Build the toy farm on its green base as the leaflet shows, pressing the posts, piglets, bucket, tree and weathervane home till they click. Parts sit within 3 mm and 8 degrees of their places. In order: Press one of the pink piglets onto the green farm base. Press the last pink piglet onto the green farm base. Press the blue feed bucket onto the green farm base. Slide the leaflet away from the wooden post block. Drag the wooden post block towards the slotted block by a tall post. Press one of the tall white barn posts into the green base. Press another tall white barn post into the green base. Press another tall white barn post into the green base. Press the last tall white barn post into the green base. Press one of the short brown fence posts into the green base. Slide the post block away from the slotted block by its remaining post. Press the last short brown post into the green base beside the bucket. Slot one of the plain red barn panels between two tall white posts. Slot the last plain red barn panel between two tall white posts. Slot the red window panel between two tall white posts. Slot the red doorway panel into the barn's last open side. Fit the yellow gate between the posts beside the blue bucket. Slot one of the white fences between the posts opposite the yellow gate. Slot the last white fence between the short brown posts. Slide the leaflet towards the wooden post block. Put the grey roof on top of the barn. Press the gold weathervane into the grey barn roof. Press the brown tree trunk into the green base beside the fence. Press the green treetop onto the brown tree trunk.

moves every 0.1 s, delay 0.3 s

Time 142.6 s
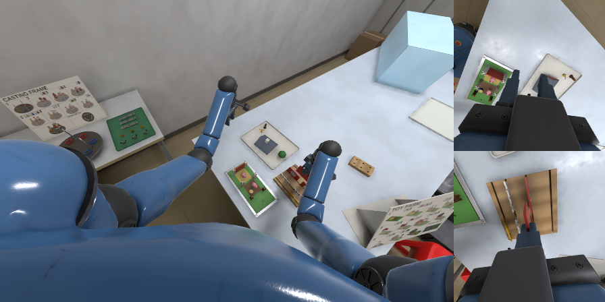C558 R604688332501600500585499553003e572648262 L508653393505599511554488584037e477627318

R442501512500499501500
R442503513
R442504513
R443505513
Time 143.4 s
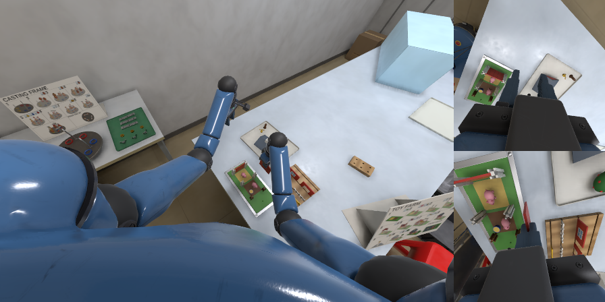C558 R554689344500600500584500555003e558648265 L508653393505599511554488583037e477627318

R488502503
hold
hold
hold
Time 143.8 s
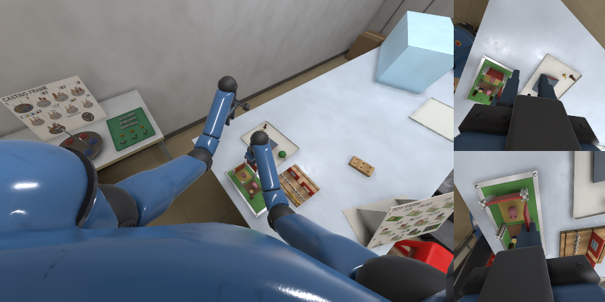C558 R539691347501600500583499555003e552646269 L508653393505599511554488583037e478627318

R500504499
R499508499499500501500
R500512499
R500515500
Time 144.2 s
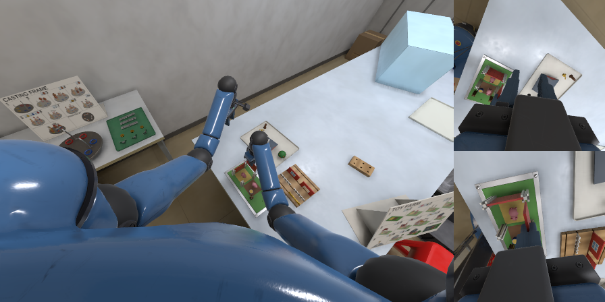C558 R538692348500600500583500555003e552646270 L508653393505599511554488583037e477627318

R500521499
R500524499
R500524500
R500523500
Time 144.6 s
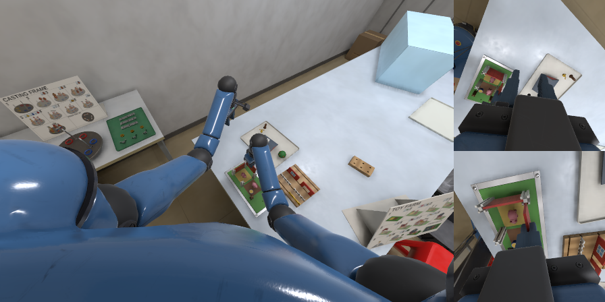C558 R538698348499600499583501555003e552646269 L507653393505599511554488583037e477627318

R500517500
R500510500
R500504500
hold
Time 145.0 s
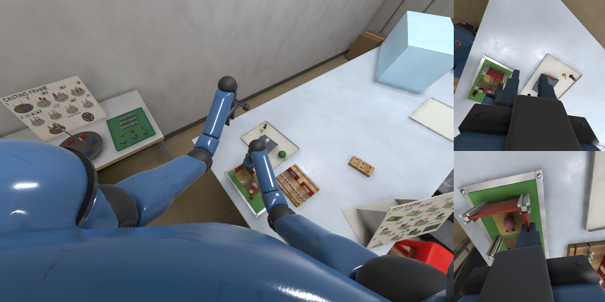C558 R539709347499600499583501555003e552646269 L508653393505599511554488583037e477627318

hold
R500501499500500500511
hold
hold
hold
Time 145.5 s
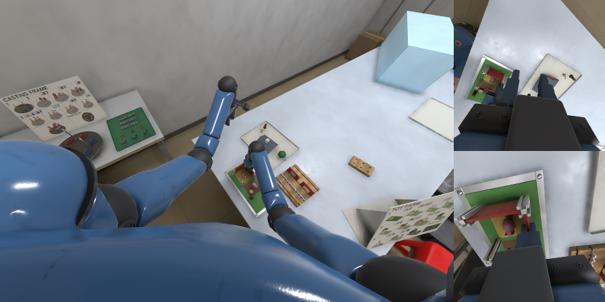C558 R538710348499600500583501555003e552646269 L508653393505599511554488583037e477627318

hold
hold
hold
R500491500
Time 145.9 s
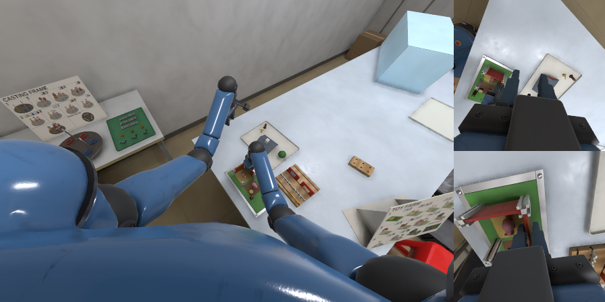C558 R538711347499600500583501555014e552646269 L507653393505599511554488583037e477627318

R501482500500500500506
R504471500
R511465499
R528474497500501499500
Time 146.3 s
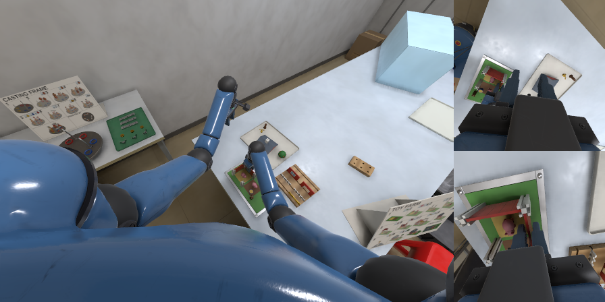C558 R538709347499600500583501555014e552646269 L508653393505599511554488583037e477627318

R545487496
R554496495
R556501495
R554505495500501500500
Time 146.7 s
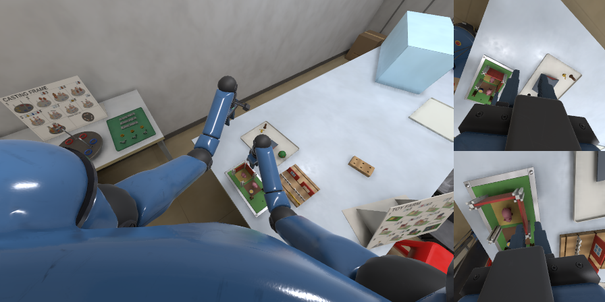C558 R545697347500600500584500555020e554647268 L508653393505599511554488583037e478627318

R553506495
R554508495
R554510495
R551511495500501499500
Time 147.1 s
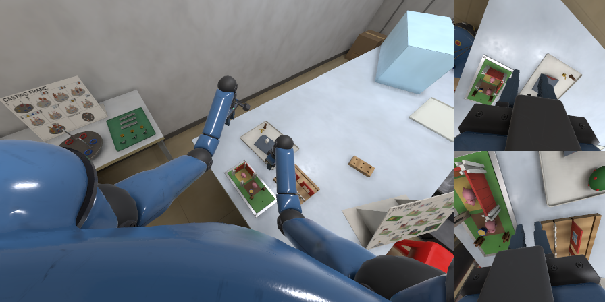C558 R569697345499600500584501554020e561648266 L507653393505599511554488583037e477627318

R547511496
R535508497
R522505498
R510502499
